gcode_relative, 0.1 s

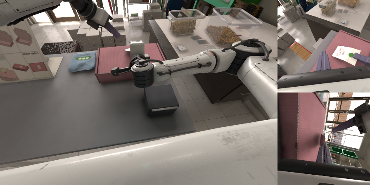R 583 -66 929, 95 -2 -31, 31 -1 95, 0. L 703 4 949, 41 -49 -77, -76 -65 0, 0. Base. Head -10 56. Camera 140 -12 1218, 55 -10 -83, -18 -98 0

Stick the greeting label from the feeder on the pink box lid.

T1 G91 G1 X0.0 Y0.0 Z0.0 A0.0 B0.0 C0.0 S0.0
T2 G91 G1 X-1.1 Y-0.8 Z0.1 A0.0 B0.0 C0.0 S3.8
